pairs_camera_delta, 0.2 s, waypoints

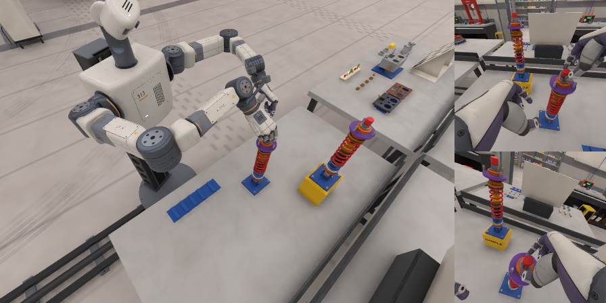R 159 -65 809, 25 41 88, 58 66 -48, 23, tips 15 21 124, 15 74 125, 6 44 69, -10 40 61, -22 40 55. L 159 -155 926, -25 91 34, -91 -34 23, 20, tips 15 -22 124, 15 -72 125, 6 -44 74, -10 -40 66, -21 -39 60. Base. Camera 987, 3 -60 -80

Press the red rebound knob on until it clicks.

R: position x=+1 y=-7 z=-9 rotation rx=-2.2 ry=-2.5 rz=+1.8 grip=+1 thumb thumb_x=+0 thumb_y=-1 thumb_z=+0 index index_x=+0 index_y=+0 index_z=+0 middle middle_x=+0 middle_y=-1 middle_z=+5 ring ring_x=+0 ring_y=-1 ring_z=+1 little little_x=+0 little_y=+0 little_z=+3 | L: position x=+0 y=+0 z=+0 grip=-1 thumb thumb_x=+1 thumb_y=+0 thumb_z=+0 index index_x=+0 index_y=+0 index_z=+0 middle middle_x=+0 middle_y=+0 middle_z=+0 ring ring_x=+0 ring_y=+0 ring_z=+0 little little_x=+0 little_y=+0 little_z=+0 | base forward=+0 left=+0 turn_left=+0.0
